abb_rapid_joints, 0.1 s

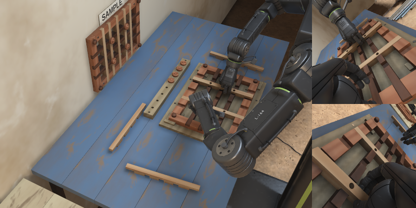R joints 55 49 -99 118 54 -49 -16, 332 -106 48, 7 -23 -97, -2 97 -23, 13, tips 13 25 104, 20 51 105, 6 51 105, -8 36 47, -18 35 43. L joints 31 59 -65 119 74 -48 -36, 352 138 87, 0 0 -100, -12 99 0, 30, tips 12 -18 105, 20 -60 105, 5 -61 105, -8 -33 55, -18 -33 50. Torso joints 841. Base. Camera 119 1073 1102, 31 -64 -71, -89 -45 1
T_ROB_R: MoveAbsJ [55.1,48.5,-98.6,118.4,54.3,-48.9,-16.2], vmax, fine, tool0;
T_ROB_R: g_MoveTo 13.1;
T_ROB_R: Set_thumb [13.0,25.4,104.3];
T_ROB_R: Set_index [20.2,51.2,104.7];
T_ROB_R: Set_middle [5.7,51.0,105.2];
T_ROB_R: Set_ring [-8.3,35.6,47.3];
T_ROB_R: Set_little [-18.4,35.3,42.8];
T_ROB_L: MoveAbsJ [31.3,58.8,-64.6,118.7,73.5,-48.2,-36.0], vmax, fine, tool0;
T_ROB_L: g_MoveTo 30.2;
T_ROB_L: Set_thumb [12.4,-17.7,104.8];
T_ROB_L: Set_index [20.4,-60.1,105.5];
T_ROB_L: Set_middle [5.2,-60.7,104.9];
T_ROB_L: Set_ring [-8.0,-33.3,55.2];
T_ROB_L: Set_little [-17.9,-32.7,49.9];
Set_torso [840.6];
Set_base [0.0,0.0,0.0];

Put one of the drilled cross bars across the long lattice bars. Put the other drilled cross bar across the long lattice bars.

T_ROB_R: MoveAbsJ [54.7,47.4,-98.5,117.7,53.7,-49.0,-15.5], vmax, fine, tool0;
T_ROB_R: g_MoveTo 0.6;
T_ROB_R: Set_thumb [14.3,41.5,99.3];
T_ROB_R: Set_index [19.1,45.3,103.1];
T_ROB_R: Set_middle [4.5,42.4,101.5];
T_ROB_R: Set_ring [-8.4,35.3,47.5];
T_ROB_R: Set_little [-18.2,35.3,42.7];
T_ROB_L: g_MoveTo 30.4;
T_ROB_L: Set_thumb [12.5,-16.9,104.9];
T_ROB_L: Set_index [20.4,-60.2,105.5];
T_ROB_L: Set_middle [5.2,-60.8,104.9];
T_ROB_L: Set_ring [-8.1,-33.7,54.6];
T_ROB_L: Set_little [-17.6,-32.5,49.3];
Set_base [-0.1,-0.1,0.0];
